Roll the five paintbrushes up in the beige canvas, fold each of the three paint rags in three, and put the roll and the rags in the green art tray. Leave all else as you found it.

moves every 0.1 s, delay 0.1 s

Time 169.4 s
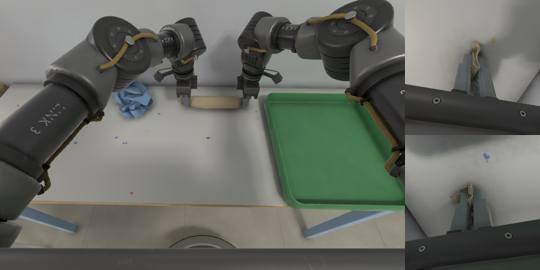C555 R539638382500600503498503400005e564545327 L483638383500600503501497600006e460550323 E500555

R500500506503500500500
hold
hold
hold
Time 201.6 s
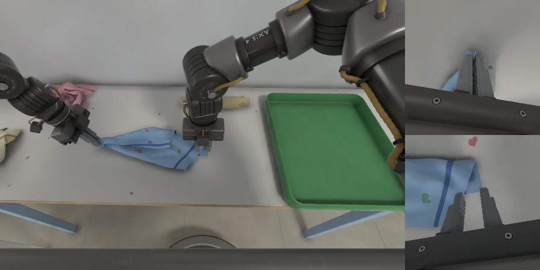C555 R499633326500600500600500498023e551530325 L414634332534594499501500600003e357541287 E500555

R500511499
R500511500
R499511500
R500510500
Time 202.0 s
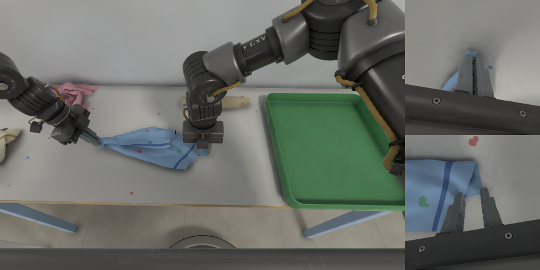C555 R499636326500600500600500498023e550533325 L414634332534594499501500600003e357541287 E500555

R500507499
hold
hold
hold
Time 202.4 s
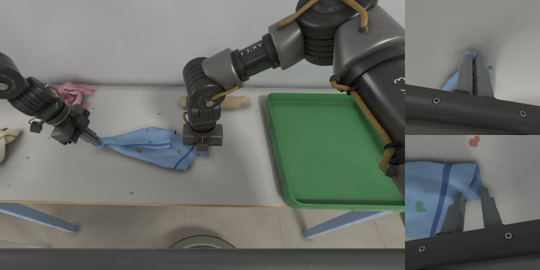C555 R499639326500600500600500498023e550535325 L414634332534594499501500600003e357541287 E500555

hold
R500501500
hold
R500501500
R500501500
hold
R500502500
hold
R500502500500500500496
hold
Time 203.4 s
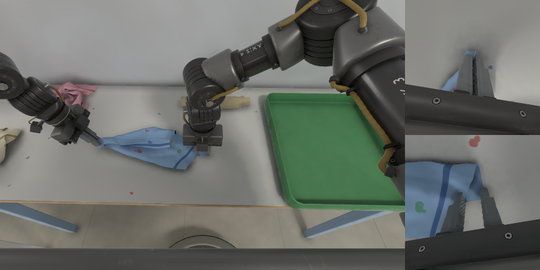C555 R499639326500600501600500498023e550535326 L414634332534594499501500600003e357541287 E500555

R499501500500500500495
R499502500500500500497
R499502500500500500495
hold
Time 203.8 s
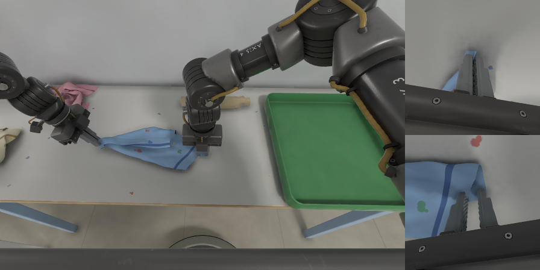C555 R498639326499600501600501498013e550535326 L414634332534594499501500600003e357541287 E500555

R500502500499500499497
R499502500499500499496
R499502500
R499502500500500500497
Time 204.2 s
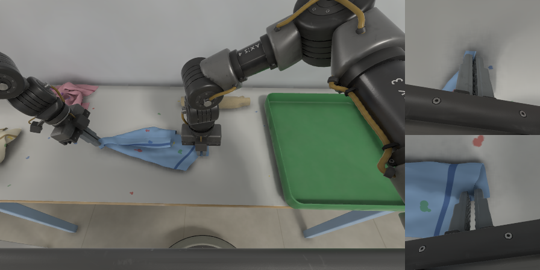C555 R498639326500600500600500498008e549536325 L414634332534594499501500600003e357541287 E500555

R499502500
R499502500500500500506
hold
R499502499
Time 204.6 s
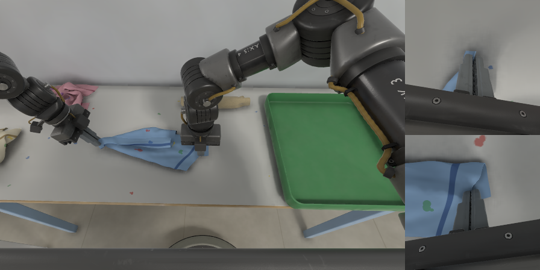C555 R497639326500600500600500498003e548536325 L414634332534594499501500600003e357541287 E500555

R499502499500500500497
hold
hold
hold
hold
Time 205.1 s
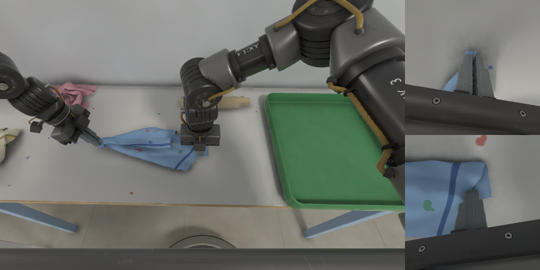C555 R497639326499600500600501498000e548536325 L414634332534594499501500600003e357541287 E500555

hold
R501498499
R503495499
R506495499
R508498498
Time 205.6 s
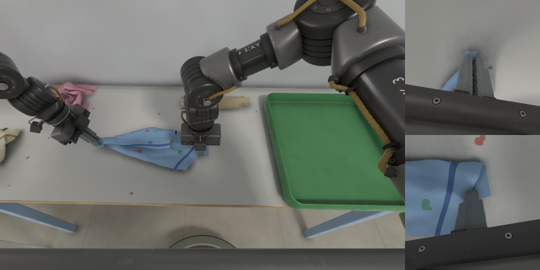C555 R498638326500600500600500498000e549535325 L414634332534594499501500600003e357541287 E500555

R509500498
R509502498
R506503499
R502504500
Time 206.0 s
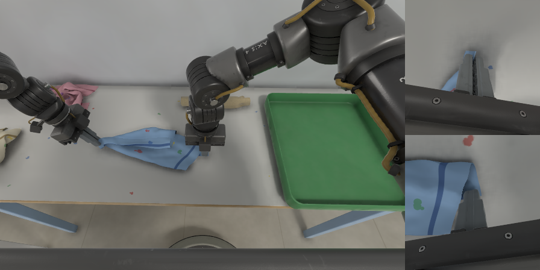C555 R501639325500600500600500498000e552535326 L414634332534594499501500600003e357541287 E500555

hold
R500501500
hold
hold
hold
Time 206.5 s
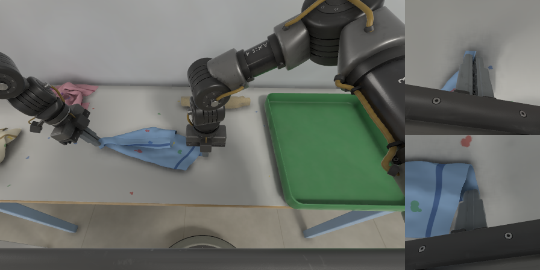C555 R501639325500600500600500498000e552535326 L414634332534594499501500600003e357541287 E500555

R500501500
hold
R500502500
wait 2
R500502498
R501501496
